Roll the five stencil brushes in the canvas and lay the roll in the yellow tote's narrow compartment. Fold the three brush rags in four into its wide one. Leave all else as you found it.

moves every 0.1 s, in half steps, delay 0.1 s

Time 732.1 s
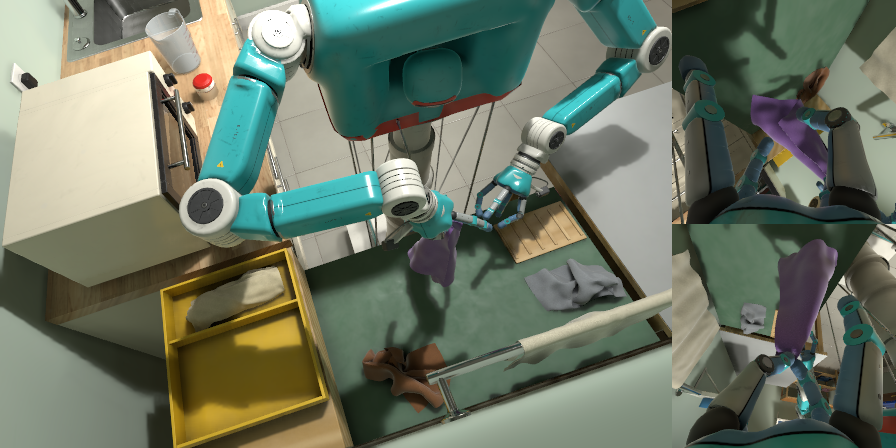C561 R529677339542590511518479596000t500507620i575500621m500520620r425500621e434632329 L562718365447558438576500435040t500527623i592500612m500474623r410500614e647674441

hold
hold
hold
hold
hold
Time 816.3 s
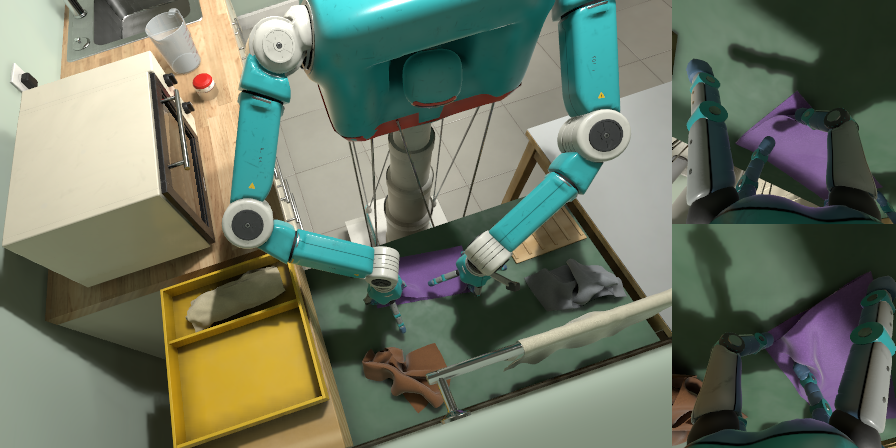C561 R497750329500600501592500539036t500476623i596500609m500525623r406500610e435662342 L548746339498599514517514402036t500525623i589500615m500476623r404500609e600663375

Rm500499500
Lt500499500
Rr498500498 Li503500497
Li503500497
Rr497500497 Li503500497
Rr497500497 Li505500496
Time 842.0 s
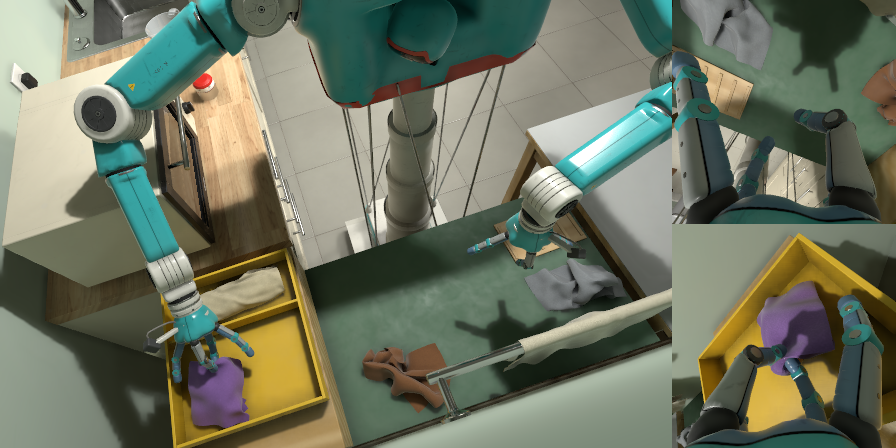C561 R410700282522567429480574564000t500495622i576500622m500508621r424500622e388617374 L567702336500600497500497400034t500524623i596500609m500476623r404500609e625627377

hold
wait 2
Re501496494
hold
hold
Re499496496
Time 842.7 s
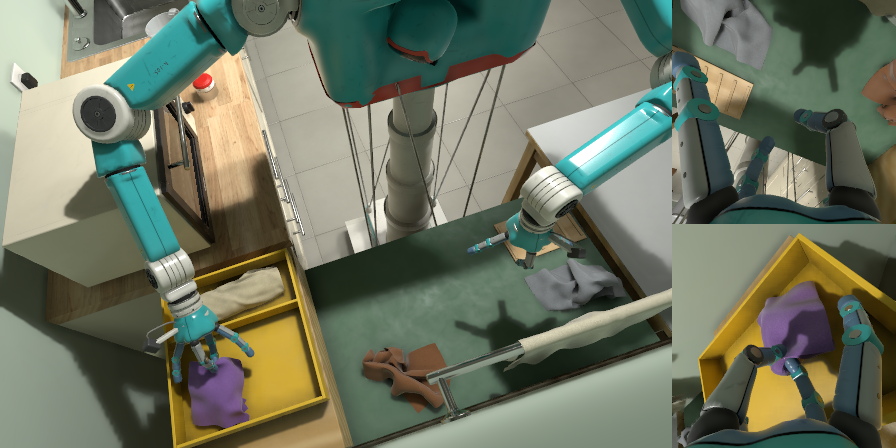C561 R410700282522567429480574564000t500495622i576500622m500508621r424500622e388616373 L567702336500600497500497400034t500524623i596500609m500476623r404500609e625627377

hold
R501496502
R504490499e499492496
R510484500e500486493
R512482499
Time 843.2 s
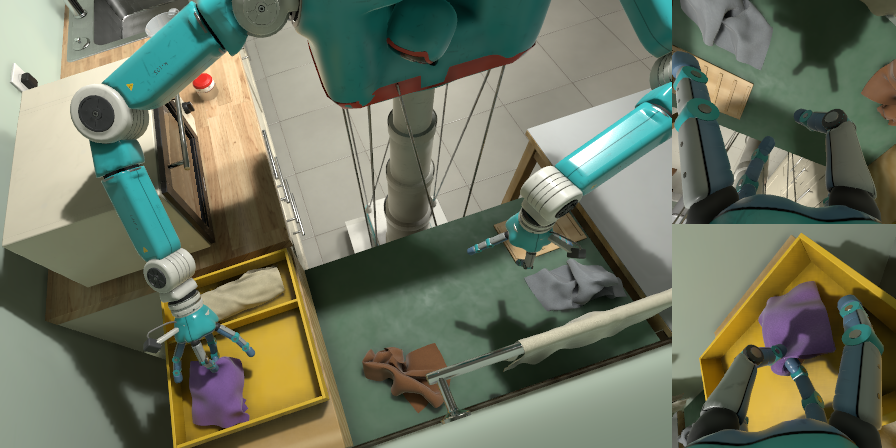C561 R411698282522567429480574564000t500495622i576500622m500508621r424500622e387614372 L567702336500600497500497400034t500524623i596500609m500476623r404500609e625627377

R513484497
R513488497
R517490499
R520496500506500501500
R520502500510500503500
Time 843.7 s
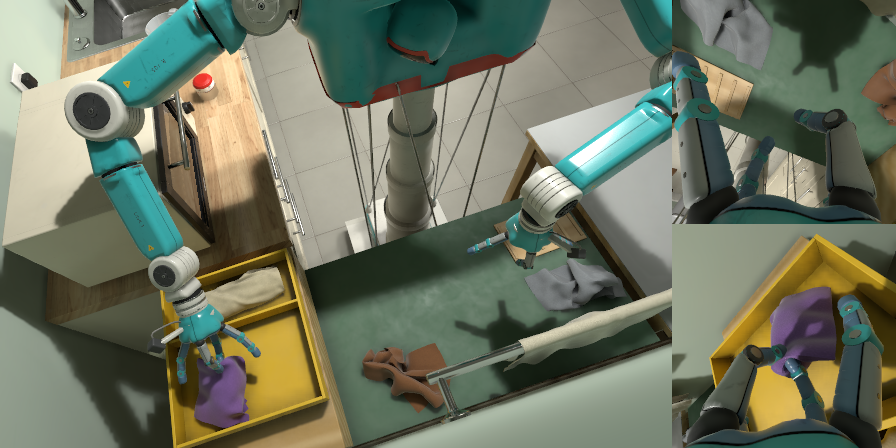C561 R416696281522568430480573565000t500495622i576500622m500508621r424500622e388611370 L567702336500600497500497400034t500524623i596500609m500476623r404500609e625627377

R516508501514500505500
R510516503518500507500
R497516500518500507500
R486516501516500505500
R481518502516500505500
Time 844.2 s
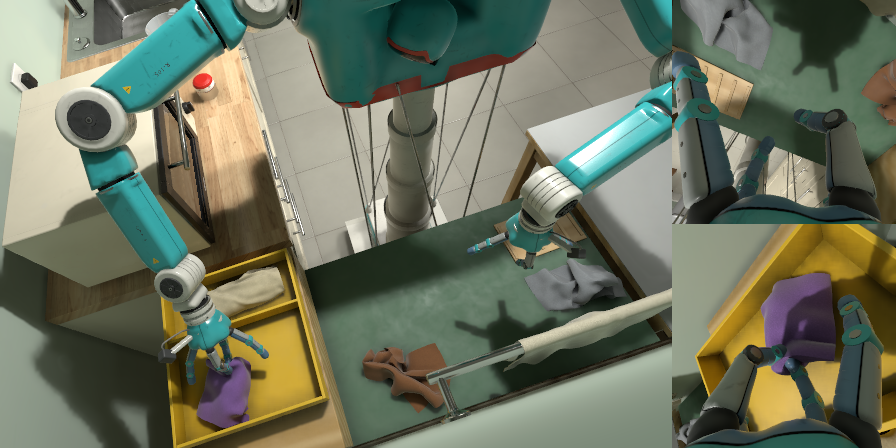C561 R416701281518580442477560576000t500495622i575500622m500508621r424500622e394603358 L567702336500600497500497400034t500524623i596500609m500476623r404500609e625627377

R480516500515500503500
R479510499510500503500
R480508500
R481508502
R482508503
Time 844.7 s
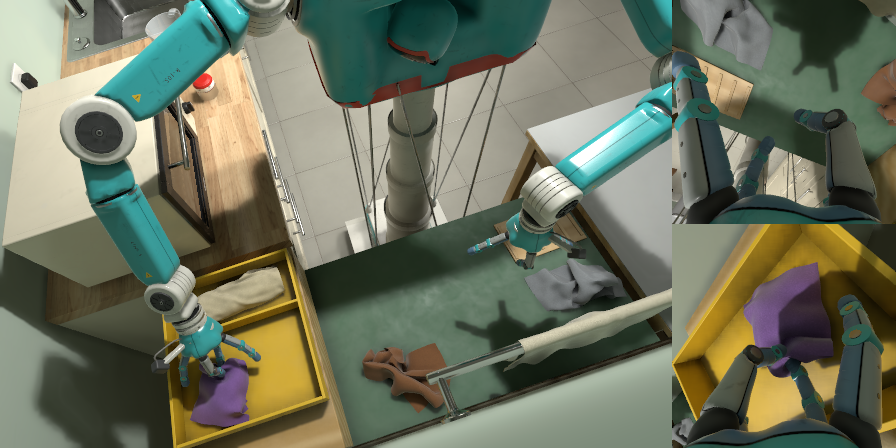C561 R411704281517583447476555580000t500495622i575500622m500508621r424500622e399601351 L567702336500600497500497400034t500524623i596500609m500476623r404500609e625627377

R486506501
R487506500
R490504500
hold
hold
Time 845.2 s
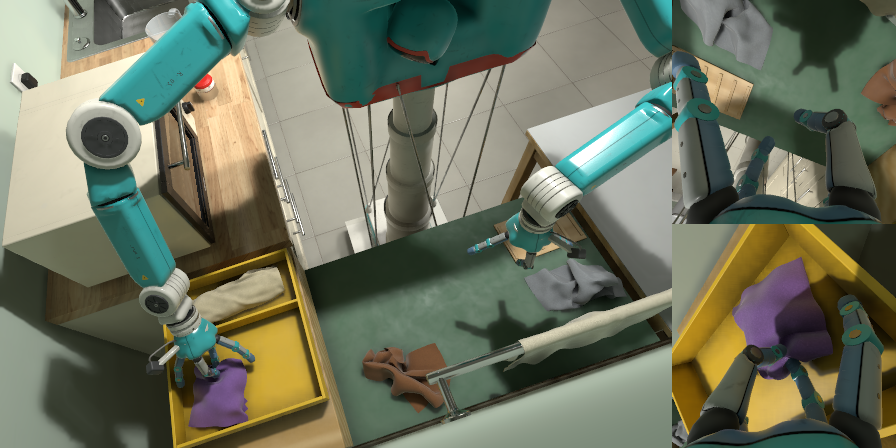C561 R409706281517583447476555580000t500495622i575500622m500508621r424500622e399602351 L567702336500600497500497400034t500524623i596500609m500476623r404500609e625627377

hold
Rt500497498m500502499
Rt500493499m500506500
Rm500506501
Rt500492500m500508502
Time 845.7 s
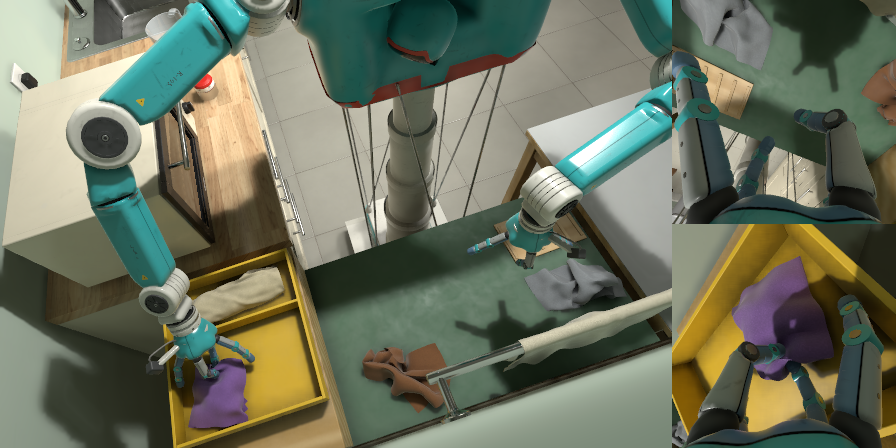C561 R408706281517583447476555580008t500490621i575500622m500512621r424500622e399602351 L567702336500600497500497400034t500524623i596500609m500476623r404500609e625627377

Rt500490501m500507502
Rt500489501
Rt500488502
Rt500487501
Rt500489501
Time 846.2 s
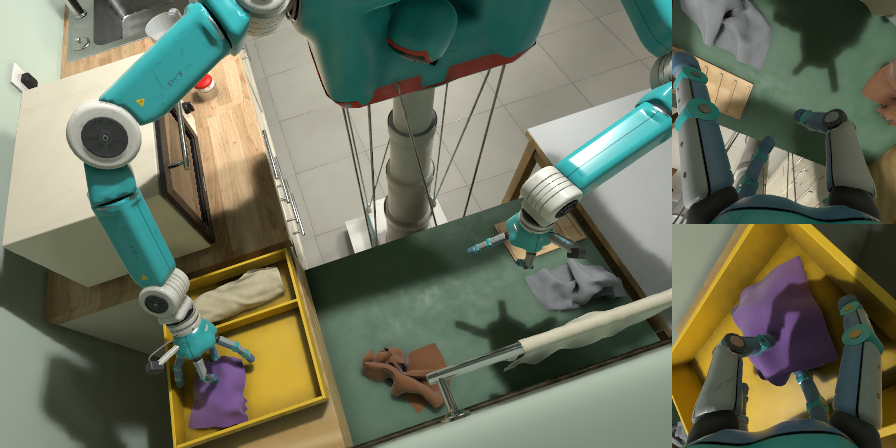C561 R408706281517583447476555580030t500475623i575500622m500518623r424500622e399602351 L567702336500600497500497400034t500524623i596500609m500476623r404500609e625627377

hold
hold
hold
R499494506t500499500
R499492511
